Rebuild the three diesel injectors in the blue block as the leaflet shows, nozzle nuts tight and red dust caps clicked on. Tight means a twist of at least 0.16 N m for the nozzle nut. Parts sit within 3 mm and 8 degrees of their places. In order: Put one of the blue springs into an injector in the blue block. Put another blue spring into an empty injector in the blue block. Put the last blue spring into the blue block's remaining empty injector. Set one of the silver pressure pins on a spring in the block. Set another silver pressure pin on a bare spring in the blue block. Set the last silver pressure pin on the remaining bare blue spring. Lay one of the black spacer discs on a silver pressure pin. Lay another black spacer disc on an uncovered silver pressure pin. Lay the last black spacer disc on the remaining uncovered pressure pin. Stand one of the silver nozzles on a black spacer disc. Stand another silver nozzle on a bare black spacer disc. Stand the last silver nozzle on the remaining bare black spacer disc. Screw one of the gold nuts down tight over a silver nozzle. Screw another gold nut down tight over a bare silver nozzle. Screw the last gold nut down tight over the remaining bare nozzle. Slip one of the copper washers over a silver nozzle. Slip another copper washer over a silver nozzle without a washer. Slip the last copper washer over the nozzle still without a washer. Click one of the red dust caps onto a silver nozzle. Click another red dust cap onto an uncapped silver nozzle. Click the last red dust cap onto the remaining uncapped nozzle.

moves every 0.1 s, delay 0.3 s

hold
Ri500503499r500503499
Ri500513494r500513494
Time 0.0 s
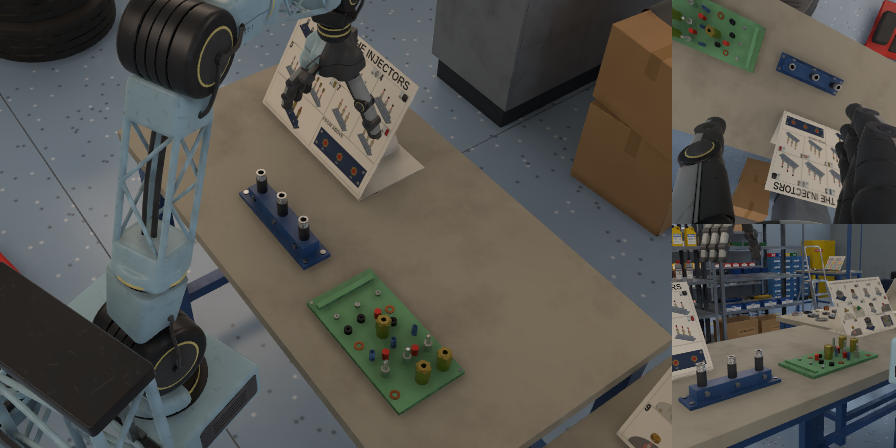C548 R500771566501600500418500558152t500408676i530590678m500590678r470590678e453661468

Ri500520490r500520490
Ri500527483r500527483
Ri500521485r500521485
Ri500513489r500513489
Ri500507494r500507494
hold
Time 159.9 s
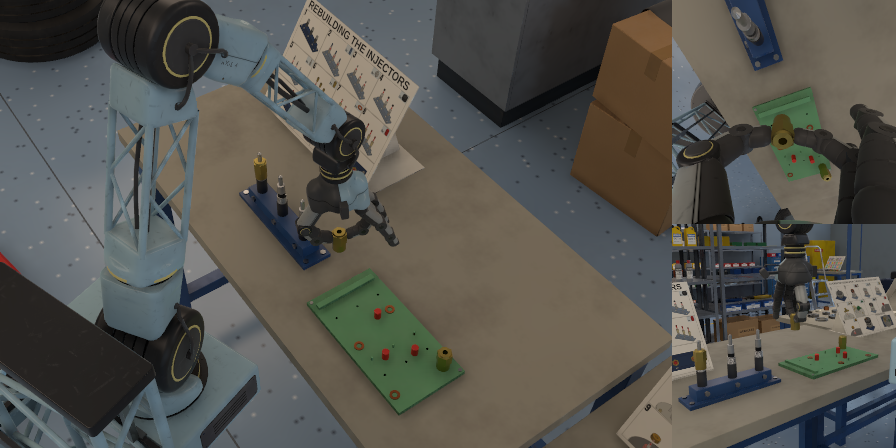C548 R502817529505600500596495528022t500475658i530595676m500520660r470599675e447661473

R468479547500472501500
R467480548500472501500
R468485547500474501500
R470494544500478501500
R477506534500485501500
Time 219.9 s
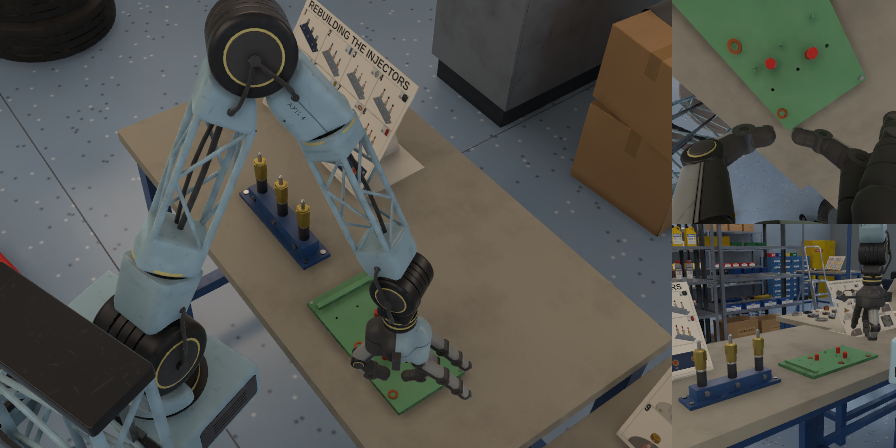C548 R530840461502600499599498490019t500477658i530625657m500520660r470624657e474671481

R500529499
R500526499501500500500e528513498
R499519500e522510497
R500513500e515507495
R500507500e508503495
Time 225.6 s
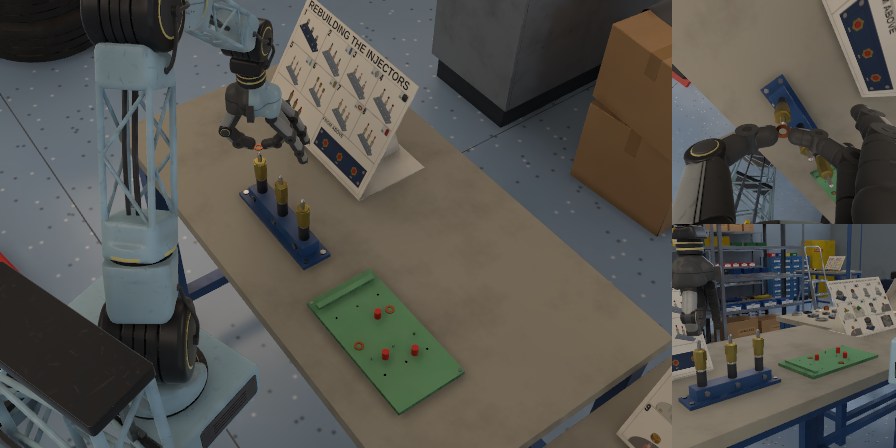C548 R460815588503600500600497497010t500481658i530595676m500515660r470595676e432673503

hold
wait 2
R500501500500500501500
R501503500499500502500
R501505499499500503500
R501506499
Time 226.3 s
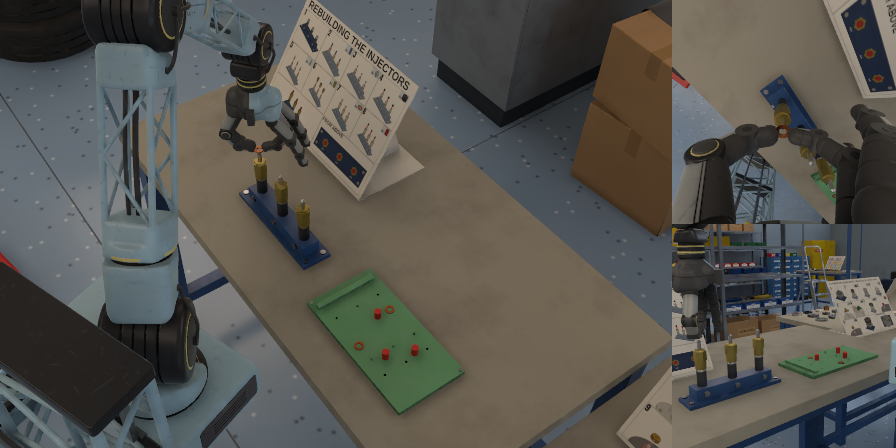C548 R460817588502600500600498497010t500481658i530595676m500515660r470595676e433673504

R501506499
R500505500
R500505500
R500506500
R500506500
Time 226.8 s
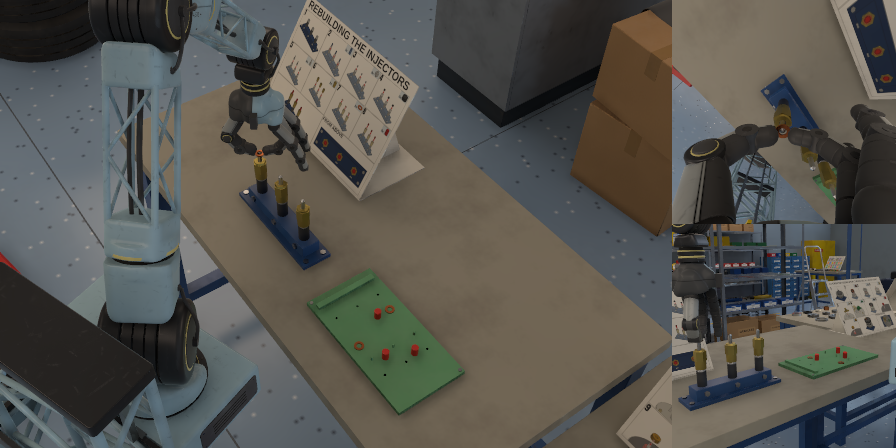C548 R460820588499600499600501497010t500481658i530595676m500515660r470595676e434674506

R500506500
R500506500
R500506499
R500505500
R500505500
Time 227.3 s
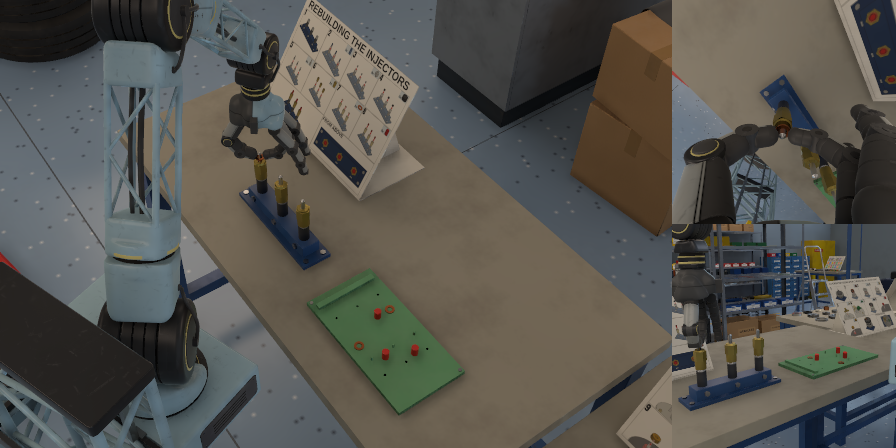C548 R460823588499600499600501497010t500481658i530595676m500515660r470595676e435676507

R500504500
R500500500
hold
hold
hold
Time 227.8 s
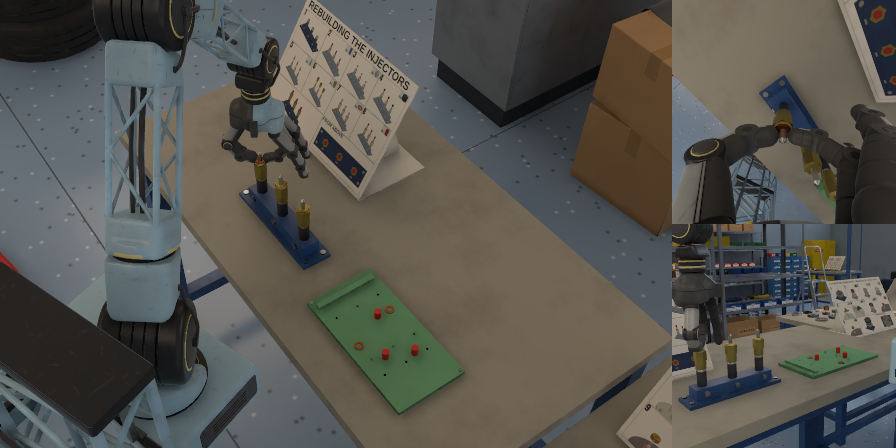C548 R460825588499600500600501497011t500481658i530595676m500515660r470595676e435676509

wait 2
Rt500504498m500494497
R501500500500501500500t500501499m500498499
Rt500499500m500501500
R500499500500502500500
R500499500500502500500t500499500
R500497499t500497500i500507497m500503500r500507497
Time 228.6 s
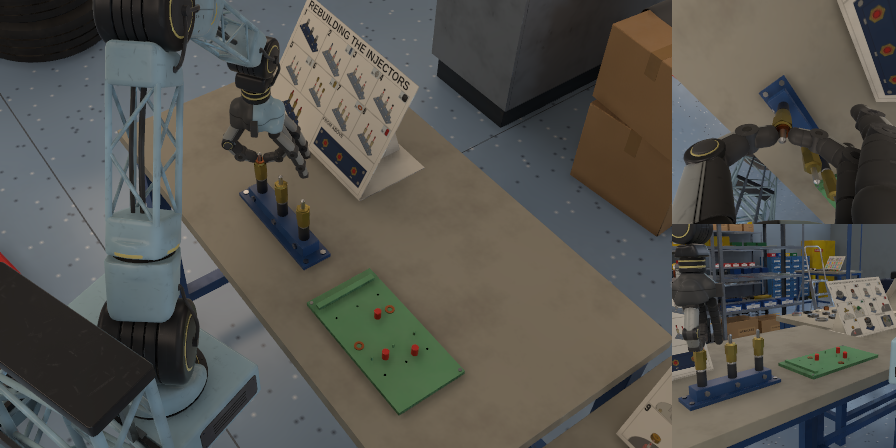C548 R460825588499600500600501496011t500481658i530595676m500515660r470595676e435676509

R502486498500501500500i500516492m500504500r500516491
R505473494t500498500i500517490r500517490
R518470479500502500500i500516489r500516490
R532477464500504500500i500514489r500512492
R541489454500506500500i500511492r500510492
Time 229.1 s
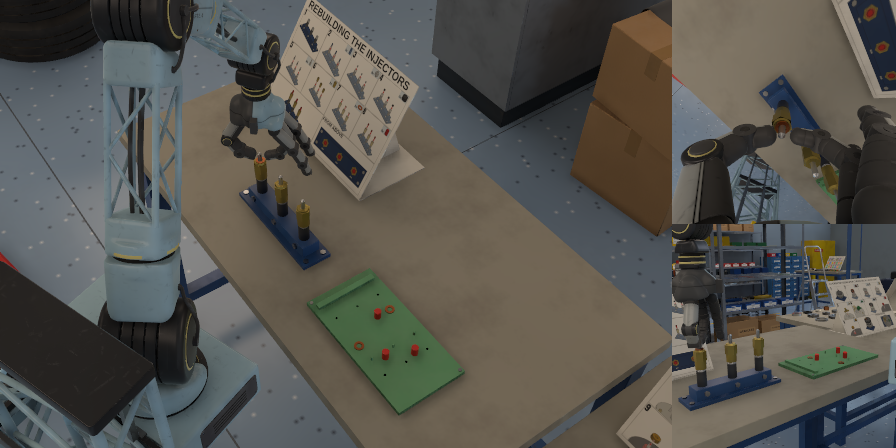C548 R461821588499600500600501493017t500478658i530606671m500518660r470605671e434675507

R543499452500506500500r500507494
R544504451499506499500i500503498r500505496
R544505451499506499500t500501500
R544504451499506499500
R544505451499505499500
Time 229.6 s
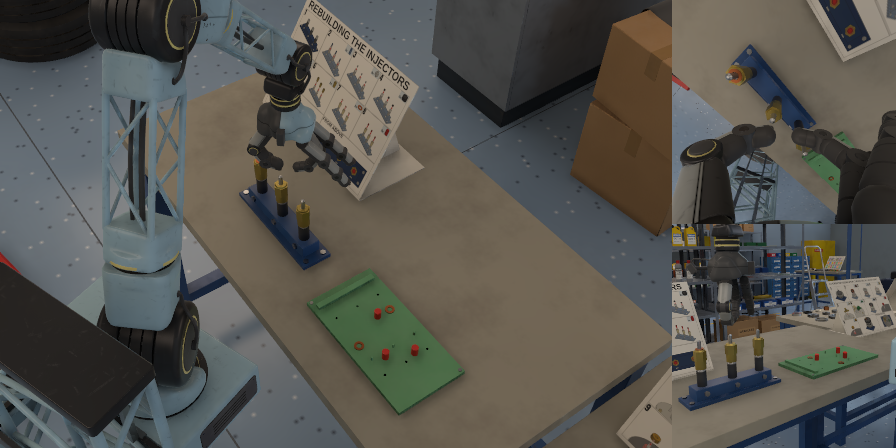C548 R479814567500600501599500485018t500478658i530624657m500520660r470623658e439667492

R544505451499505499500i500501499
R544505451500506499500
R543506451500506499500
R543509452499506499500i500502498
R542515453499506499500
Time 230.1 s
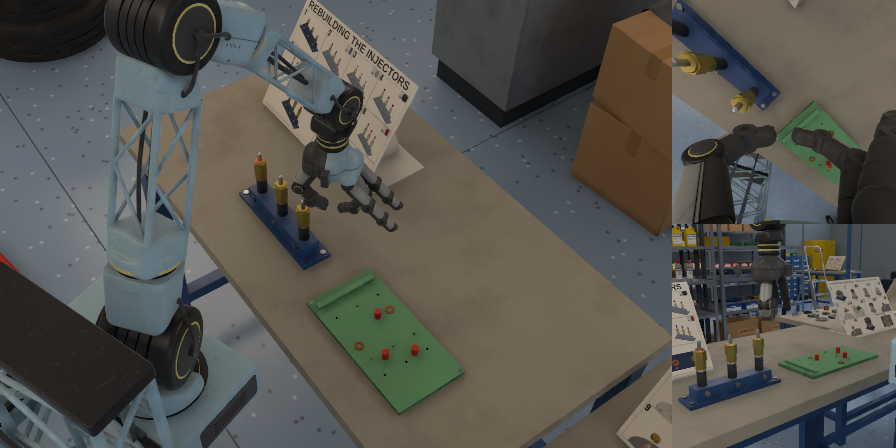C548 R500816544501600500597499476018t500479658i530623658m500520660r470625657e446665483

R540523456499506499500
R533533463499504499500
R524539473499503499500
R514537484500502499500
R507530492
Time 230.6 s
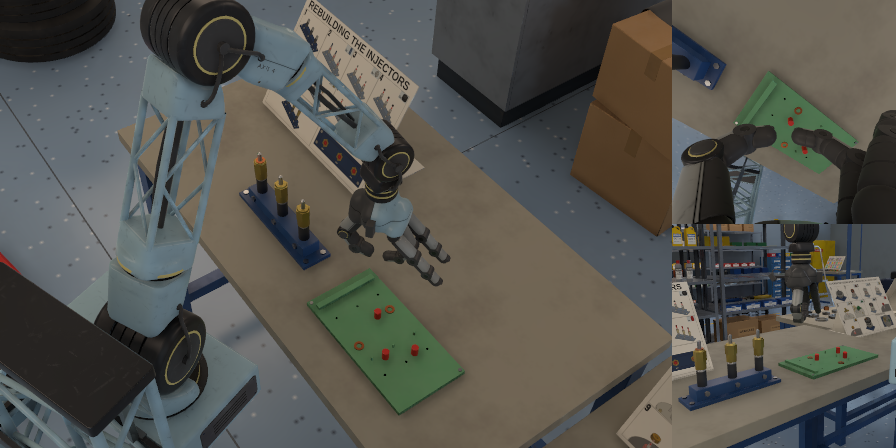C548 R524825517501600500594499465018t500479658i530623659m500520660r470625657e458666481

R502518497
R500509500
R500503500
hold
hold
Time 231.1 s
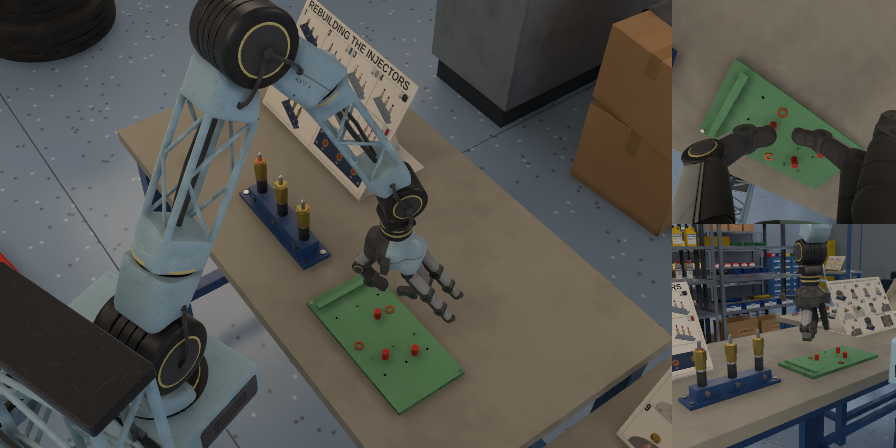C548 R530840511502600499593498463018t500479658i530623659m500520660r470625657e471673488

R499500500
hold
hold
hold
R500512500
R500524500
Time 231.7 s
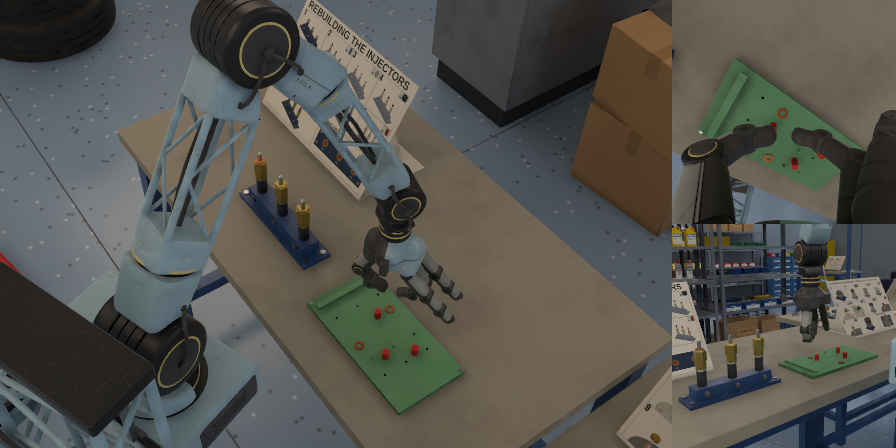C548 R530840511502600499593498463018t500479658i530623659m500520660r470625657e471673489

R500529501
R500526500
R499520499
R500514500
R500507500
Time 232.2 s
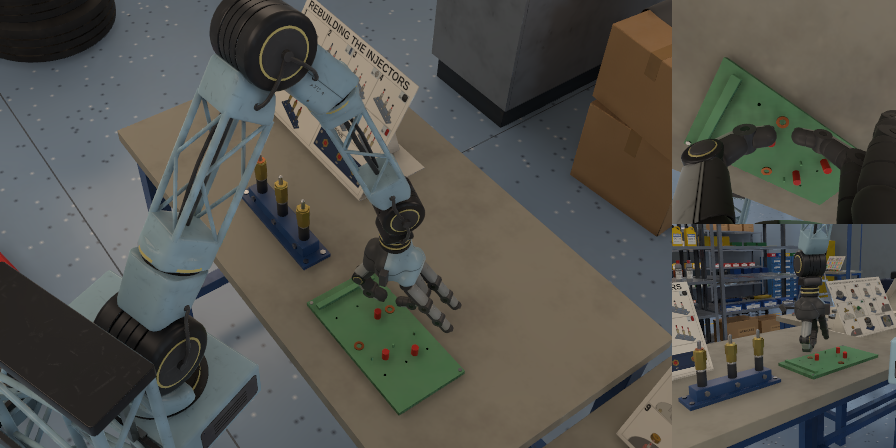C548 R530848511502600499593498463018t500479658i530623659m500520660r470625657e477678493

R500503500
hold
hold
R500500500
hold
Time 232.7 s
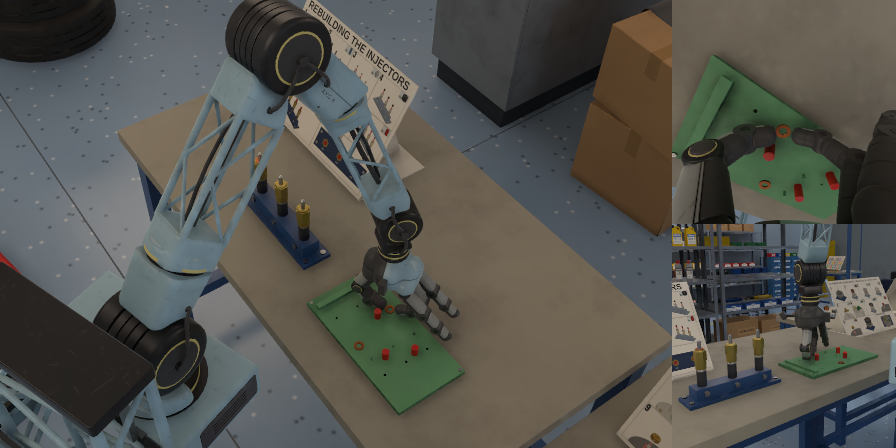C548 R530855511502600499593498463018t500479658i530623659m500520660r470625657e482681495

hold
Rt500503500i500502498m500496500
Rt500505500m500495500
Rm500495500
Rt500504500m500494500
Rt500500499i500502498m500496498
Rt500502498i500498501m500494496r500496504
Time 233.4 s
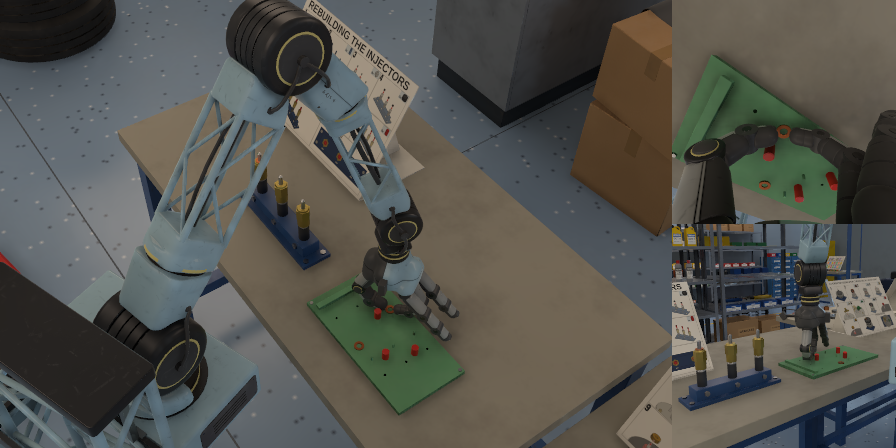C548 R530855511502600499593498463012t500481658i530622659m500517661r470625657e482682495

Rt500502497i500495504r500492507
Rt500504498i500494505m500493497r500491507
Ri500496503r500492506
Rr500494505
Ri500498501r500492505
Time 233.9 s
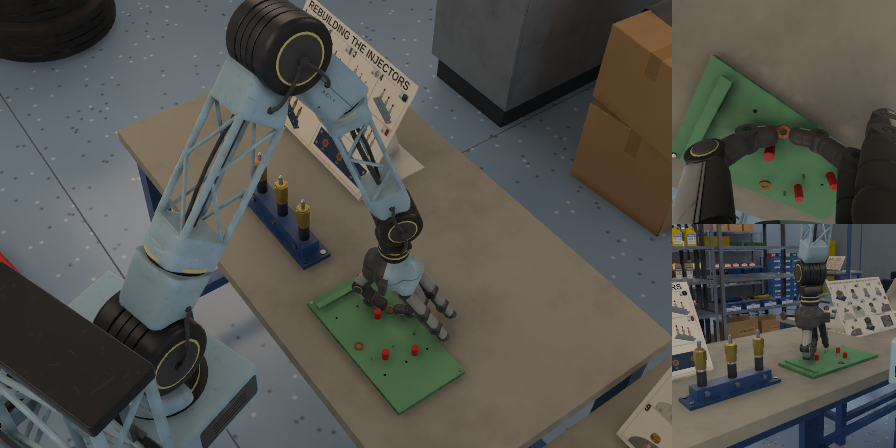C548 R530855511502600499593498463012t500480658i530615665m500516661r470619662e482681495

R500492500t500505497i500497502m500492495r500492505
R499479501t500506497i500494504r500493505
R493464507500499500500i500493504r500492505
R485453515500498500500
R475452526500496501500i500496502r500497501
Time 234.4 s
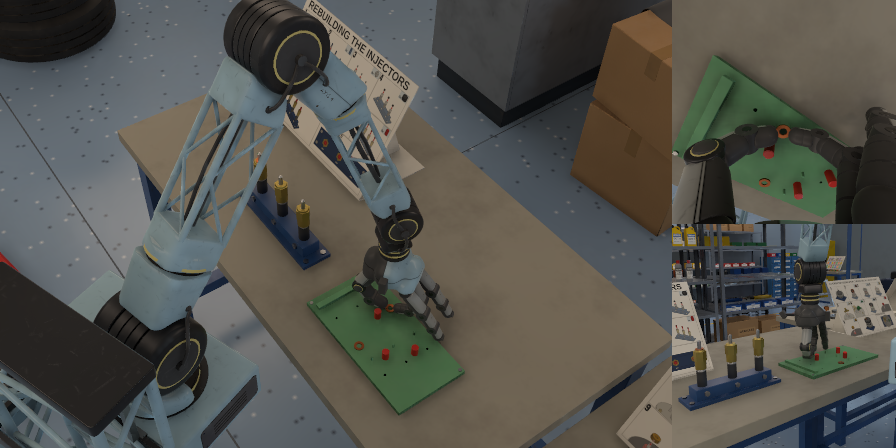C548 R530853511502600499593498463012t500481658i530610668m500516661r470608669e481681495

R467459534500495501500i500495503r500497501
R463468540500494501500i500495503r500496502
R460474543500494500500r500495502
R459476544500494500500
R458477544500494501500r500496502
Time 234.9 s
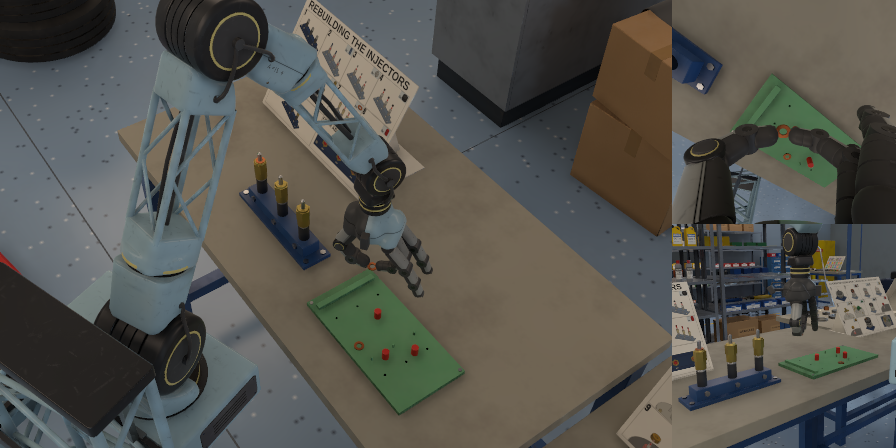C548 R518831523502600500595498468012t500481658i530601674m500516661r470601673e461669487

R459477544500493501500
R459478544500494501500
R459477544501494501500
R458477544501494501500
R460482542500494501500
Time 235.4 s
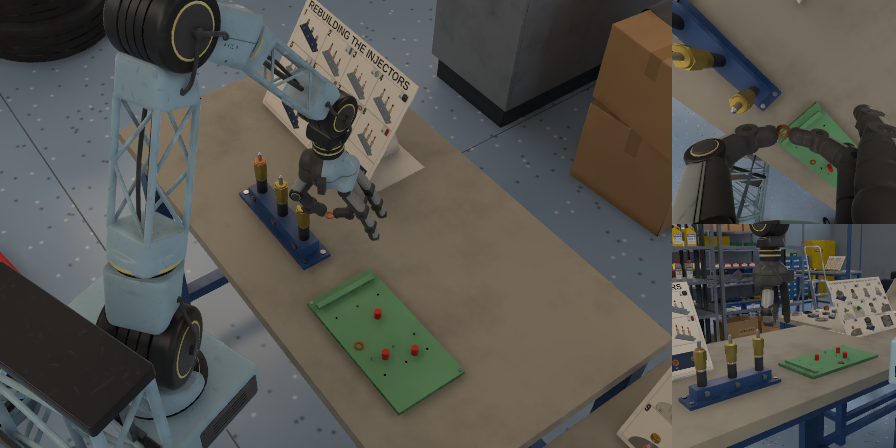C548 R497818546502600500598498480012t500481659i530599675m500516661r470595676e446665485

R462492540500495501500
R471505531501497501500
R483516518
R493518507
R499513502
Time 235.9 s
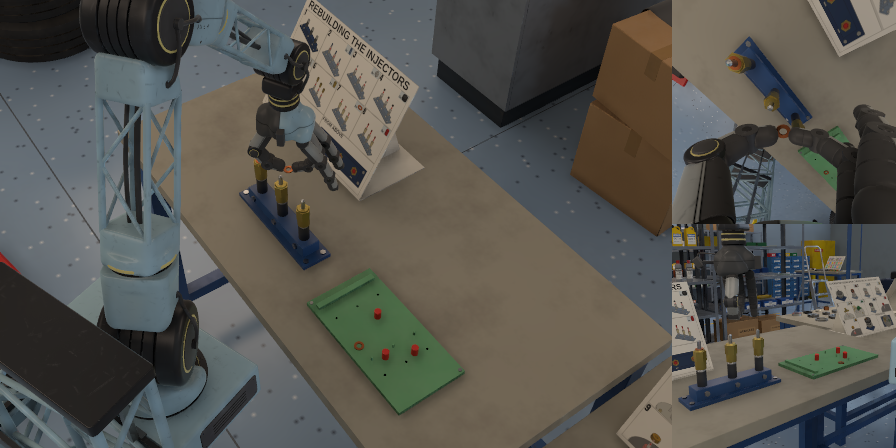C548 R476810568501600501599499489012t500481659i530599675m500516661r470595677e438665487

R500506500
R500502499500500500500
hold
hold
hold
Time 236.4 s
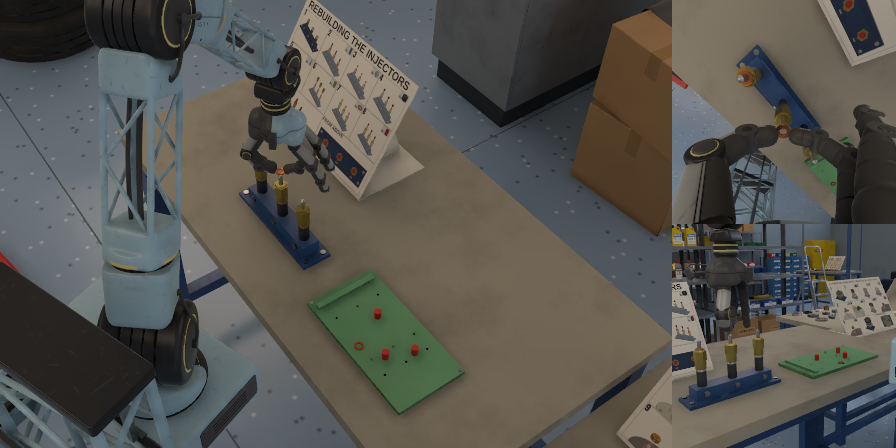C548 R472817571501600502599499490012t500481659i530599675m500516661r470595677e437668494

hold
R501502500
R501504500501500501500
R500505499501500502500
R500506499
R500506500
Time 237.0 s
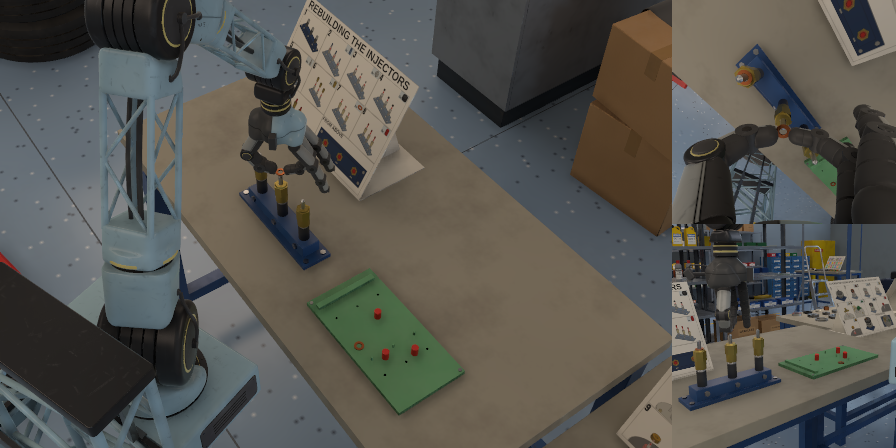C548 R473817571501600501599499490012t500481659i530599675m500516661r470595677e437668494

R500506500
R500505500
R500506499
R500506500
R500506500
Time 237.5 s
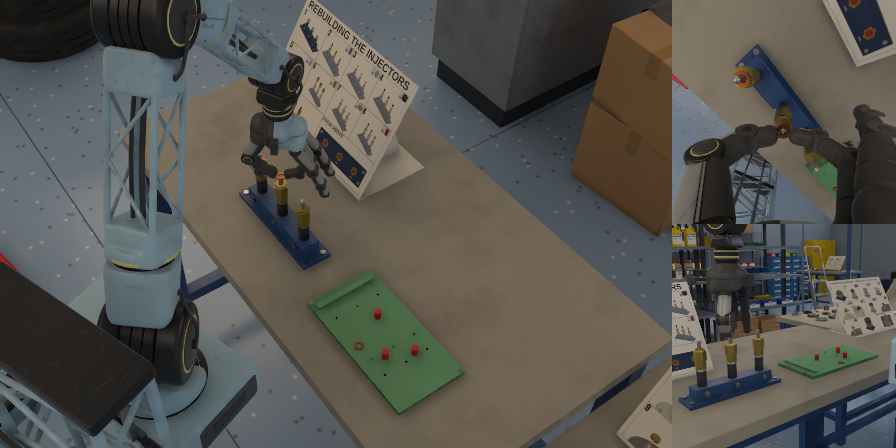C548 R473820571499600502599501490012t500481659i530599675m500516661r470595677e438669496

R500505500
R500506500
R501506500
R501506500
hold
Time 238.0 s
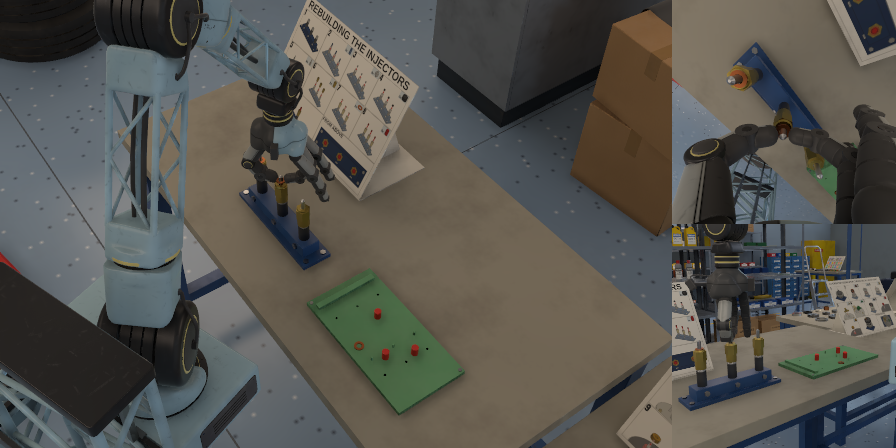C548 R472823571499600502599501490012t500481659i530599675m500516661r470595677e439670498

R500500500
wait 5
Rt500505497m500493497
R500500500500501500500t500502499m500497499
R500500500500502500500t500499500m500501500
R500500500500502500500
R500500500500502500500
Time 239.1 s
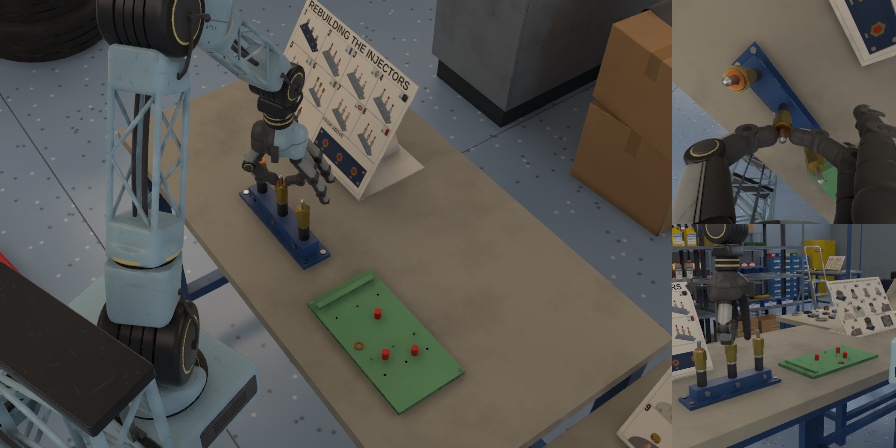C548 R473825571499600502599501489012t500481658i530599675m500516660r470595677e439671499

R500497499t500498500m500502500
R501486498t500497500m500503500
R503475495500502500500t500498500i500511494m500503500r500512493
R509473482500510499500i500518488r500517491
R515481468499519499500i500517488r500523486
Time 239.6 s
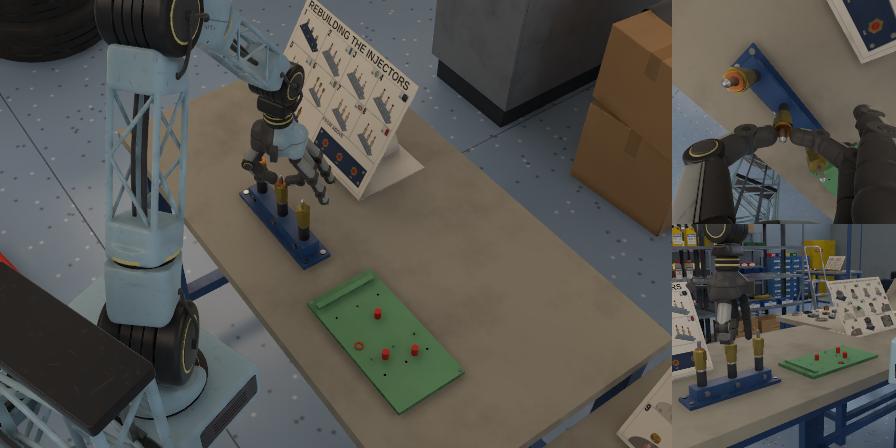C548 R473824571499600502599501486015t500479658i530599675m500517660r470595677e439671499

R520493459499524500500i500508493r500516489
R522503456499525500500i500507494r500509493
R522509455498525499500r500505496
R521510456498526499500r500505496
R521510457498526499500r500504496
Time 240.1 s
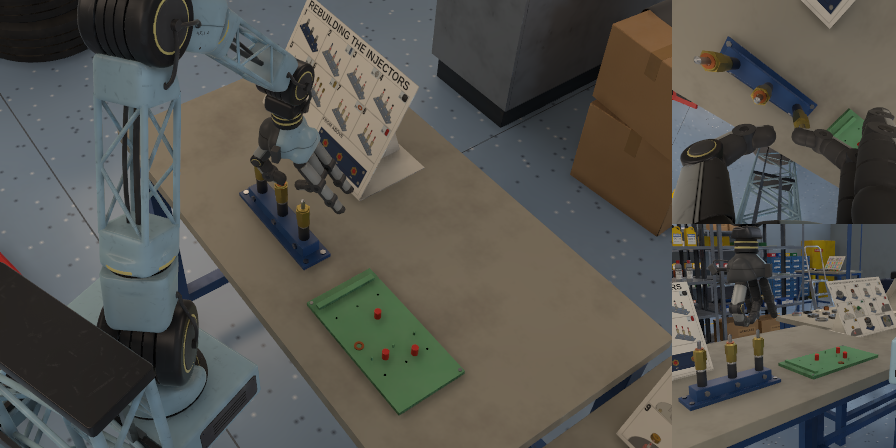C548 R480815557500600502591501460018t500478658i530613667m500520661r470618663e437665486

R522510456499525499500
R522510456498525499500
R522509456498526499500
R522510456498525499500
R522510456498525499500
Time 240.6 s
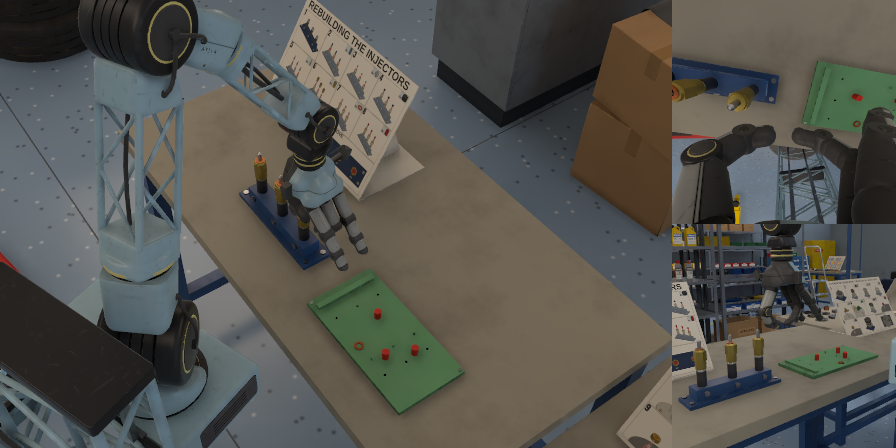C548 R491820533501600500563499423019t500478658i530613667m500520661r470624658e439663480

R522510456498525500500
R522510457498526500500
R522510456498526499500
R521512457498525499500
R519517462499522500500
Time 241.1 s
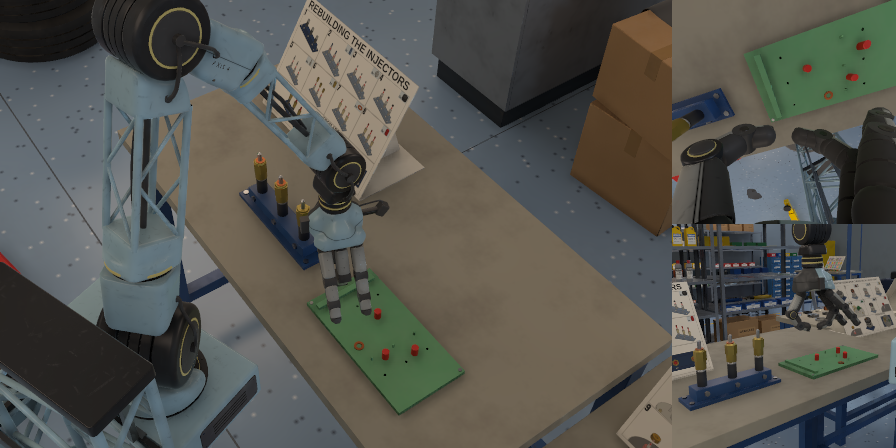C548 R503826510500600497521497402019t500478658i530613667m500520661r470624657e443663479

R517522468499519500500
R511524478499511500500
R505522488
R502516495
R501509498
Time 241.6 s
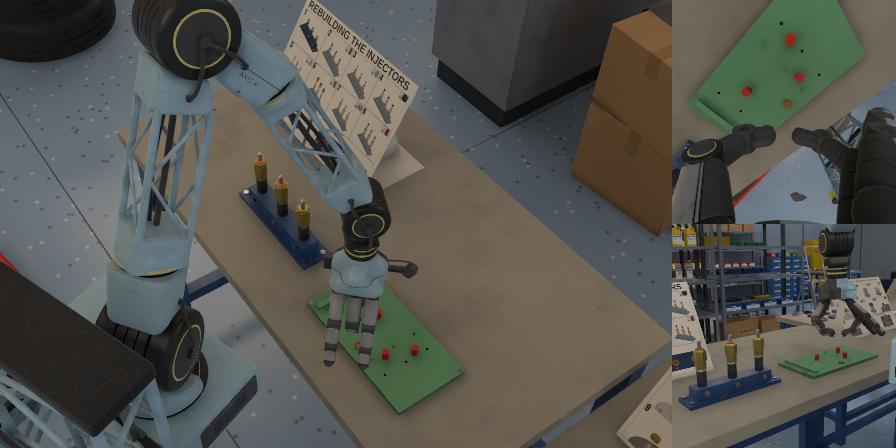C548 R513835490498600495481495402019t500478658i530613667m500520661r470624657e453666483

hold
R500501500
hold
hold
hold
